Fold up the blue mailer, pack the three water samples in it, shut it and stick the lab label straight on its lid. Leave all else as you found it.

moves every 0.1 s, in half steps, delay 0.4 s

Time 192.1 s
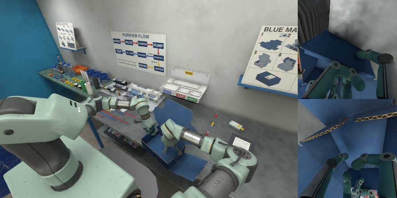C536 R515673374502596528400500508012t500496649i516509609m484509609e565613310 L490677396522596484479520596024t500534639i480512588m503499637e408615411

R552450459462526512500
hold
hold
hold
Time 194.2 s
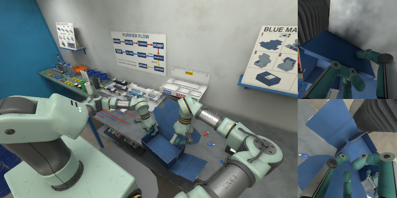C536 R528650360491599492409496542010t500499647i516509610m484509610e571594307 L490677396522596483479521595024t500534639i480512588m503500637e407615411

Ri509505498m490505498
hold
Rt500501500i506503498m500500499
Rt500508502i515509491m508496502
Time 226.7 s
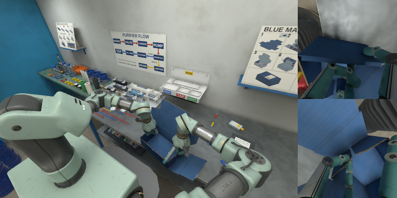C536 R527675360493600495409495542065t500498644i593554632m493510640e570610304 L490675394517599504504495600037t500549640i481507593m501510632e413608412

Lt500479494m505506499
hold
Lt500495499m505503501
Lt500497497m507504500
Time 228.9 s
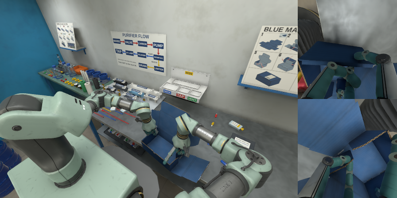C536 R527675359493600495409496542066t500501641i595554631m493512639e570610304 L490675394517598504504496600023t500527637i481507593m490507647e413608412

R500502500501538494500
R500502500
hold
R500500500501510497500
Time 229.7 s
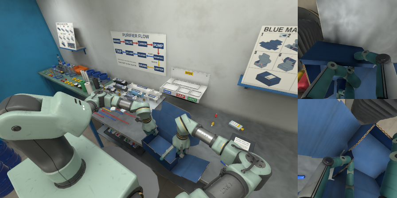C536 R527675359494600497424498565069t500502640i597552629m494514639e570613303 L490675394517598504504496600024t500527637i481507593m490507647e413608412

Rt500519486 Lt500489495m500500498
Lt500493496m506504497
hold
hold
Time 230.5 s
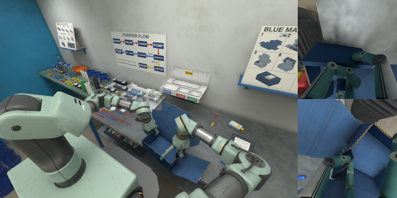C536 R527675360494600497425498566069t500502642i597552629m494513640e570613303 L490675395517598504504495600022t500521637i481507593m484502646e413608412

R500502500501496497500 L502498492498494501500
R502502499501492497500 L502500492499490503500
R502502499501490497500 L502500492499490503500
L502500492499492503500
hold
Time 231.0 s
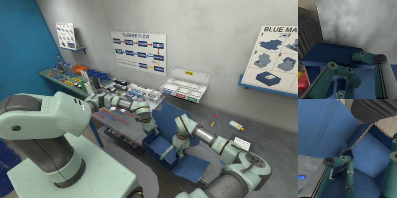C536 R527675360494600497424498565069t500502642i597552629m494513640e570613303 L490675395517598504504495600022t500521637i481507593m485503646e413608412

hold
hold
Lt500491501m514497495
Lt500490503m519500491
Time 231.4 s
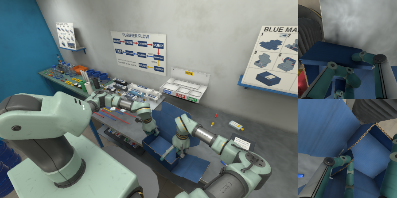C536 R527675360495600497421498562069t500502642i596553629m494513640e570612304 L490675394515599504499496600021t500521637i481507593m486503646e414608412

Lt500491503m517501492
Lm511506493
L500502493t500493498m510508493
hold
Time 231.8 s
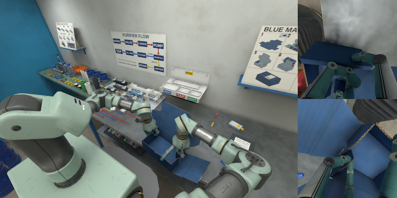C536 R527675360495600497421498561069t500502642i596554629m493513640e570612304 L490675394515599504498496600020t500520637i481507593m487502646e415608412

Lt500492497m509508494
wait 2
R500502500502498499500 L502506492505500504500
R500502500502496499500 L500510490510500508500
R500502500502492499500 L502512489515500511500
R502502499502492499500 L502514489515500514500
hold
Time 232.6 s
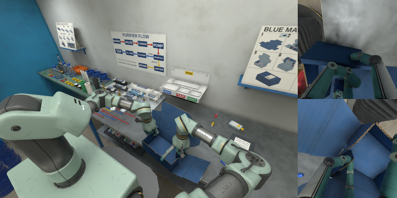C536 R527675359495600497421498561069t500502641i596553629m493513640e570612304 L490675394515599505497496600015t500518642i481507593m491498645e415608412

R501502497
L500512493502502503500
hold
hold
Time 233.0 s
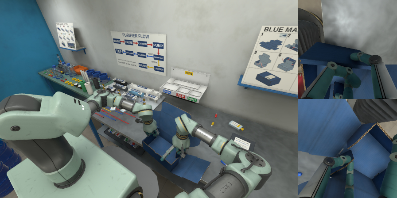C536 R527675360494600497419497558069t500502641i595554630m493513640e570612304 L490675394511599512497489599015t500518642i481507593m491499645e419607412

hold
L500520493
L499528491
L499536491
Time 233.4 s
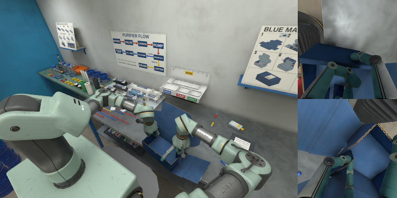C536 R527675360494600497418497557069t500502642i595555630m493513640e570612304 L490676394509599514497486599015t500518642i481507593m491500645e421606411

Rt500505494 L497542492
hold
L498542494
Rt500512491i496498504
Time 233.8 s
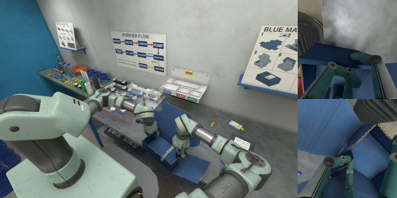C536 R527675360494600497418497557068t500502642i595555630m493513640e570612304 L490676394509599515497486599016t500518642i481507593m491500644e421606411

Rt500516489m511487490
Ri496499503
hold
hold
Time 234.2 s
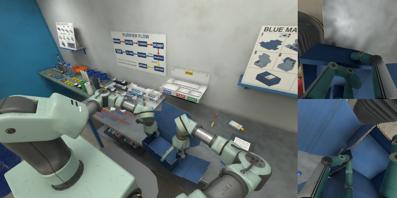C536 R527675359495600497418497557066t500498642i594554631m493510640e570612304 L490676394508599514497486599017t500519642i481508592m490501644e421606411

Lt500506500
Lt500510499
Lt500510499
Lt500510499
Lt500510499
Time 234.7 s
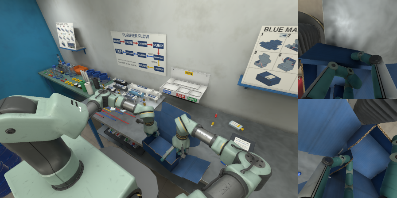C536 R527675359495600497418497557066t500500642i594555630m493511640e570612304 L490676394508599513497487599017t500519643i481508591m490501644e421606411

Lt500503500
Lt500499500
hold
hold
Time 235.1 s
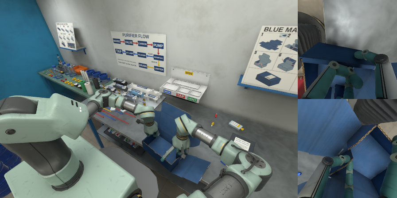C536 R527675359495600497418497557066t500500641i594556630m493511640e570612304 L491676393507599512499488599023t500529642i481510591m492503643e422607411

L497542502
L497544502
L497548502
L497550502
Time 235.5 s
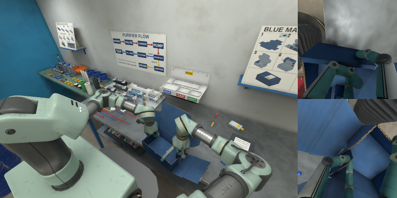C536 R527675359495600497418497557066t500500642i594556630m493511640e570612304 L491676393507599512499488599026t500532641i481510591m492504643e422607411

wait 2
Rt500494503i503502497m498499498
Rt500490500i505503494m493503499
Rt500489501i506503494m492502499
Rt500489501i503501497m492502499
Rt500488501m492504500 L492544503
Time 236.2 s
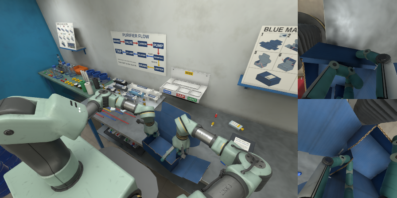C536 R527675359495600497418497557066t500500642i594556630m493511640e570612304 L491676393507599512499488599025t500532641i481510591m492504643e422607411

Rt500485502i498499502m491506501
Rt500484502i498499502m489507502
Rt500486503m490503505
Rt500491502i500499501m495499504
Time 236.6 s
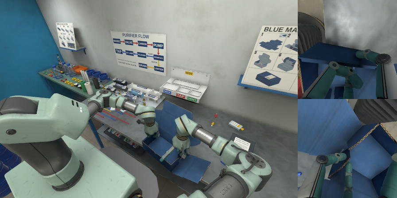C536 R527676359495600497418497557083t500487643i600558624m485513638e570612304 L491677393506599512499488599025t500532641i481509591m494503643e422607411

Rm498497503
Rm498499503
Ri500499500m498500503
Ri501500499
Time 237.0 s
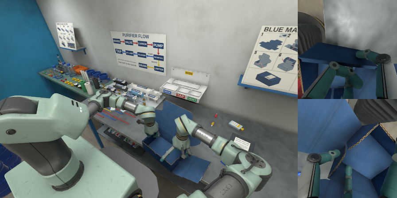C536 R527675359495600497418497557102t500469646i598557626m474519641e570612304 L491677393506599512499488599025t500532641i481510591m494503643e422607411

Ri502501497
Ri503502496
hold
R497478502i503503496 L492542503
R492442503502500503500 L492538503
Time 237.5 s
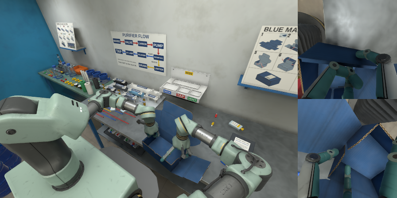C536 R527675359495600497418497557104t500467646i598556627m471517646e570612304 L491677393506599512499488599025t500532641i480510591m494503643e422607411

R476412507510502510500i502502497 L492534503
R451402510523504523500i500500499m500500501 L492530503
R444418510525506526500i499499501 L492528503
R456448506i498498502
hold
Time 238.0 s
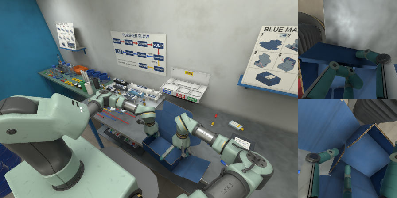C536 R527671359494600498418496557106t500467646i600558624m471517646e570610304 L491677393506599512499488599025t500532641i480510591m494503643e422607411

hold
hold
R497498502501500502500
hold
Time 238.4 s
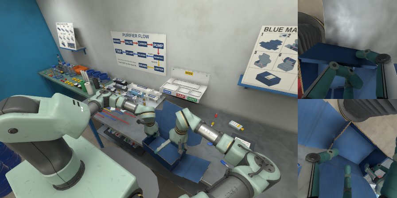C536 R519659361483598510421481558104t500467646i597556627m471518647e572609301 L491677393507599512499488599025t500532641i480509591m494503643e422607411

hold
Rt500503501i498499502m500499501
Rt500520502i482491515m499499505
Rt500541498i449473528m509494507
Rt500557487i430464526m513491507
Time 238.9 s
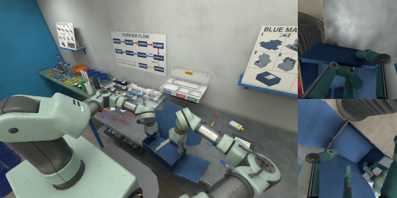C536 R519659361482598511421479558103t500466647i596555628m471517647e572609301 L491677393507599512499488599025t500532641i480509591m494503643e422607411

Rt500549481i436467515m514491504
Rt500530484
Rm506497500
Rt500502498i491495498m504498499
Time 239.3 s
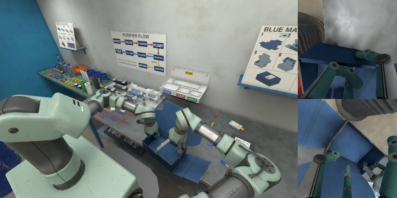C536 R519659361482598511421479558080t500484649i581548641m470517651e572609301 L491677393507599512499488599025t500532641i480509591m494503643e422607411

Rt500493505i492494492m511494490
Rt500479513i494493476m505498476
Rt500474514i500496459m498502460
Rt500474512i506500463m491506465
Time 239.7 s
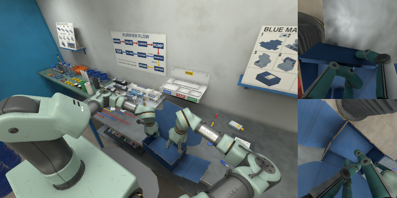C536 R519659361482598511421479558035t500532632i520516657m483509656e572609301 L491677393507599512499488599025t500532641i480509591m494503643e422607411

Rt500480509
Rt500487505i502503487m499503486
Rt500496501i502501494m498502494
Rt500498500
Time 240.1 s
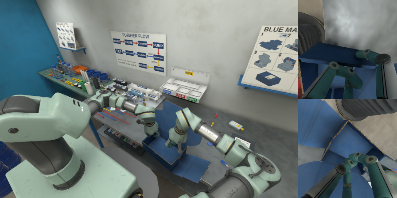C536 R519659361482598511421479558012t500521638i511506636m491503635e572609301 L491677393507599512499488599025t500532641i480509591m494503643e422607411

Lt500496498m512496494
Lt500486498m515495493
Lm517497491
Lt500486497m517499489
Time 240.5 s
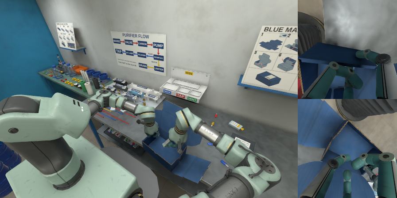C536 R519659361482598511421479558009t500501646i516509610m485508610e572609301 L491677393507599512499488599025t500532641i480509591m494503643e422607411

Lt500483493m515504489
Lt500481493m513508490
R499498498 Lt500480492m509514490
hold
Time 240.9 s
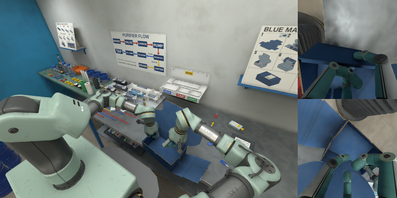C536 R519659361482598511421479558009t500500647i516509608m484509608e572609301 L491677393507599512498488599018t500525641i480509591m500496642e422607411

hold
hold
R518496459502498499500 L492526496t500497497m500511497
R535492417504498495500 L494524495t500499497m502514495
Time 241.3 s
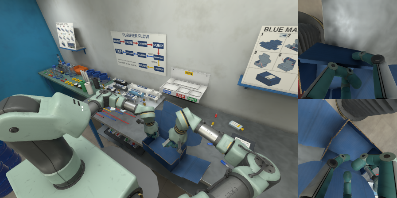C536 R518659361482598511421479558009t500500647i516509608m484509608e572609301 L491677394507599513497487599017t500521642i480507592m501493641e422607411

R550488383505496494500 L495520496t500500498m505516494
R549490367505496494500 L496516498t500498497m506516492
R529504366505496497500 L496514501t500494496m506516491
R501526371502496496500 L494510502t500490496m507517490
R474556392 L494508502
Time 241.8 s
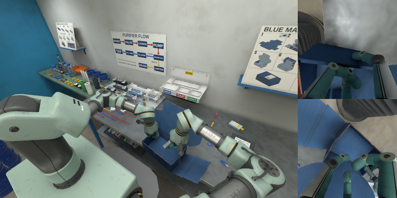C536 R520658359482598511421479557009t500500647i516509608m484509608e575609296 L491677393507599513497487599017t500522642i480508591m500494642e422607411

R459586416 L494504502
R466612451500500500500 L494502502t500493498m501503498
R480622478e482568474 L494500502t500487495m502506497
R492596491 Lt500484494m503509495
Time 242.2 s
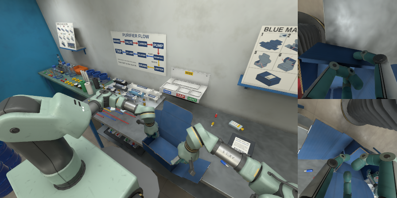C536 R527659337485598514419479555009t500500647i516509608m484509608e581609276 L491677393507599512498488599017t500525641i480509590m500497641e422607411

L496500501t500483493m505514492
Lt500484493m507517490
Lt500486494
Lt500488494
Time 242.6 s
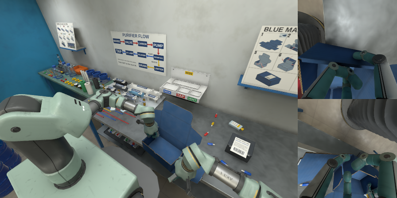C536 R522674327485598514419480555009t500500647i516509608m484509608e579618269 L491677393507599513498487599017t500524641i480508591m499495642e422607411

hold
hold
hold
hold
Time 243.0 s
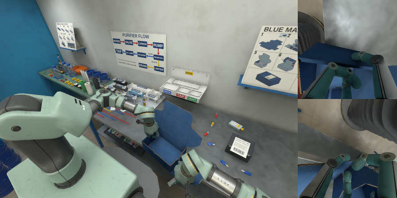C536 R522681326485598514419480555009t500500647i516509608m484509608e578622267 L491677393508599513497487599015t500520641i480507592m499495642e421607411

R494496499
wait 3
R507498510 L496500505502496499500
R518498522500498500500 L497500509502492499500
R527498532500494500500 L499500516502488499500
R531498537500490500500 L498500518500486500500
R532498539500486500500 L499500520500486500500
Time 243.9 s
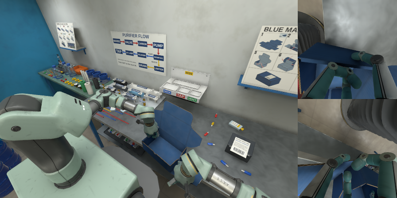C536 R521681326485598514419480555009t500500647i516509608m484509608e578622267 L491677393508599514497487599015t500521642i481507592m499495642e421607411

R532498539500486500500 L499500520502486499500
R533498538502486499500t500501500 L501500519502488499500
R532498536502486499500 L501500519502488499500
R531498537500486500500 L501500519502488499500
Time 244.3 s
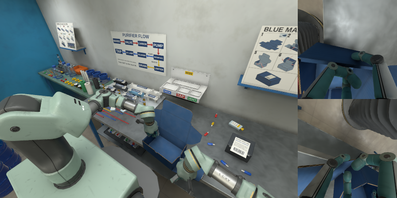C536 R526681331485598514417480552009t500500647i516509608m484509608e579621268 L491677395507599514491487599015t500521642i481507592m499495642e421607411

R529498536500486500500 L502500518502488499500
R521498527
L500500507
L499500503502498499500
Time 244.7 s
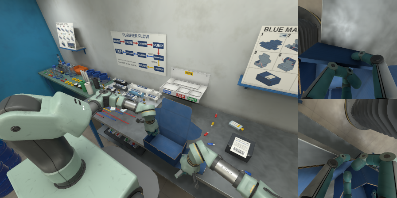C536 R531681337484598513413480546009t500500647i516509608m484509608e579619271 L491677398505599514484487598015t500521642i481507592m499495642e421607411

hold
Rt500499500
hold
Lt500512501i500499500m492495503
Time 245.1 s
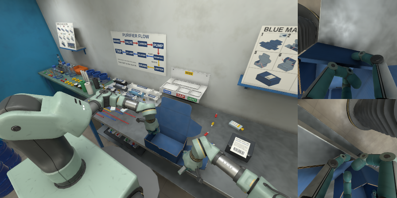C536 R534681341483598512411480541009t500501647i516509608m484509608e579618273 L491677400505599515479487597015t500521642i481507592m499495642e421607411

L497500499t500515502i500499500m493496500
Lt500512500i500500501m492499500
Lt500512499i500501500m492499499
Lt500511499m490496501
Lt500507500m489494503
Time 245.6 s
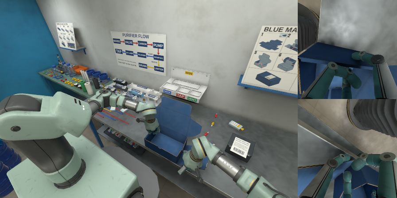C536 R534681341483598512411480541009t500500647i516509608m484509608e579618273 L491677400505599515478486597019t500524642i481507592m496494642e422607411

Lm489493503
Lm488493503
Lm490494502
hold
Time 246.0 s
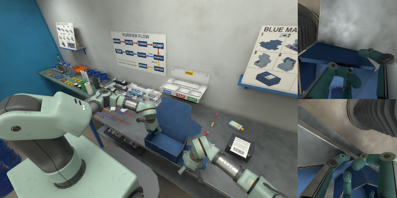C536 R534681341483598512411480541009t500500647i516509608m484509608e579618273 L491677400505599515479486597036t500541642i481507592m486491642e421607411

Lt500499500
hold
hold
R507466485502492499500 L497470499
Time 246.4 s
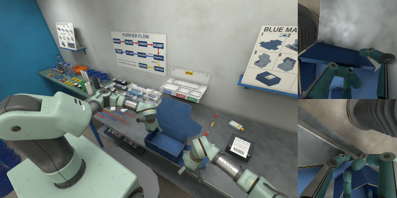C536 R534681341483598512411480541009t500500647i516509608m484509608e579618273 L491677400505599515479486597047t500542642i480507592m474483646e421607411

R520434472504484499500 L499442498500498500500t500499499
R543406468507476500500 L505418494492490496500
R566396472509472499500 L513414484485478493500t500498499i500499500
R588402480510470500500 L523428474475462488500t500498499m499501500
R604414489510470500500 L532446468469450487500t500498499
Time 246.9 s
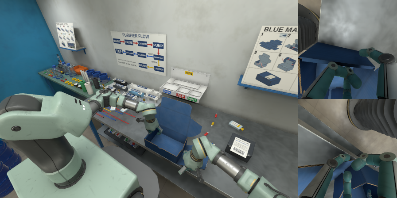C536 R535679340483598512410480540009t500500647i516509608m484509608e579618273 L491675400505599515479486597047t500541642i481508592m472482646e421607411

R617434497513470501500 L534462465462444487500
R626450503514472503500 L535472463460440488500
R632464504516474501500 L535476463457440491500
R628470506516476501500 L535478463459444494500
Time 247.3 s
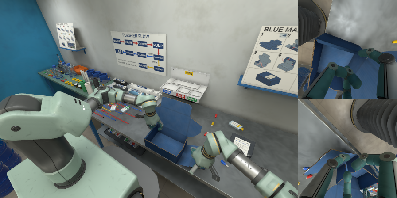C536 R545665336481597514406478525009t500500647i516509608m484509608e582608264 L494663398508599508466495594046t500539641i481507592m471483646e421601412

R594478503512482499500 L525484473469458497500
R554486501 L513490484482476498500
hold
hold
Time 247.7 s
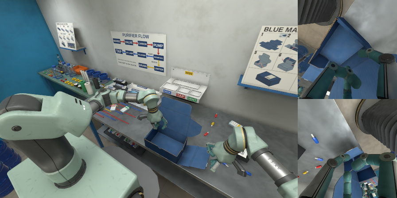C536 R565657337478596518403476509009t500500647i516509608m484509608e583601256 L500659392513599490439516578045t500538640i481507592m471483646e423606411

R497496499502500499500
R497498499
R497498499
hold
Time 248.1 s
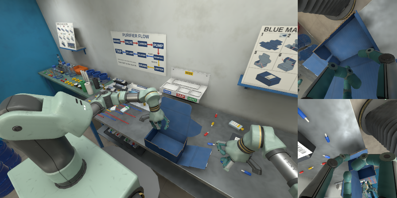C536 R575655337476595520403476502009t500500647i516509608m484509608e583600255 L503658389516597482429524566045t500538640i481507592m471483646e424610410

Lt500499499i500500501m500500501
Lt500490503i499501512m503502502
Lt500471506i503497536m505503506
Lt500453502i520487554m510507508
Lt500442490i533481550m513508507
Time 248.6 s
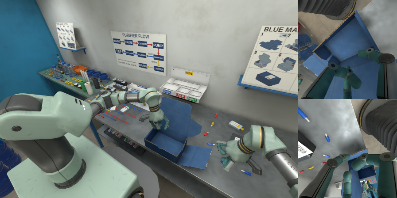C536 R575655337477595521403476502009t500500647i516509608m484509608e583600254 L503658389516597482429524566045t500538640i481507592m471483646e424610410

Lt500456485m511507503
Li522490515m507504500
Lt500478486i510500506m503502499
Lt500487491i512500504m510504495
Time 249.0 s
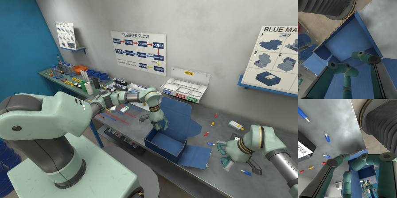C536 R575655337477595521403476502009t500500647i516509608m484509608e583600254 L503658389516597482429524566033t500521645i480507614m473484650e424610410

Lt500494494i516504494m510504485
Lt500507499i522506478m510503466
Lt500515503i524504467m501497458
Lt500511502i522504476m497494468
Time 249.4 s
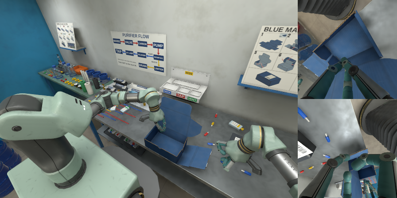C536 R575655337477595521403476502009t500500647i516509608m484509608e583600254 L503658389516597482429524566020t500489646i489484646m479490656e424610410

Lt500505501i513500487m496495480
Lt500503500i507501497m496497496
Li505501497m498498497
Rt500500499i494497502m506496502 Li504501497m499499498
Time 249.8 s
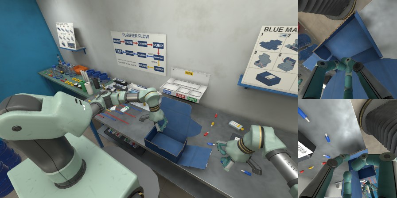C536 R575655337477595521403476502009t500500647i516509608m484509608e583600254 L503658389516597482429524566006t500492644i500488625m487496629e424610410

Rt500489503 Lt500500501i502500497
Rt500489503i494497502m503498504
Rt500489502i494496502m500500505 Lt500499500
Rt500489502i494496502m498501506 Lt500499500i501501500
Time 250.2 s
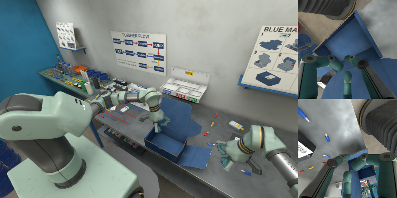C536 R575655337477595521403476502009t500500647i516509608m484509608e583600254 L503658389516597482429524566008t500500646i514490611m484491610e424610410

Rt500489501i494496501m498501506
Rt500489501i494497501m498501505
Rt500489501i494497501m498501505
Rt500490500i493497501m498501505
